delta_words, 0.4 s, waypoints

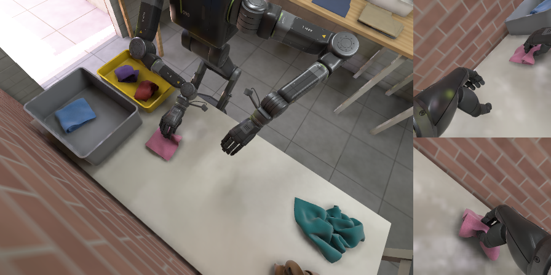R -109 860 409, -24 88 -41, -45 -48 -76, 6, tips 16 40 122, 19 61 125, 4 61 125, -12 57 122, -27 56 109. L 147 720 316, -16 98 -12, 79 20 58, 50, tips 15 -15 124, 21 -79 125, 4 -80 126, -13 -79 121, -27 -82 109. Base. Camera 892, 6 90 42, 100 -7 0

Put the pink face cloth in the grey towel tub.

R left 2 up 30 near 5 tipaway 2 tipright 1 close 6t503527486i500480492m500490496r500498499l500500500 L right 0 open 1t500500500i500501500m500500500r500501500l500501500 B500500500
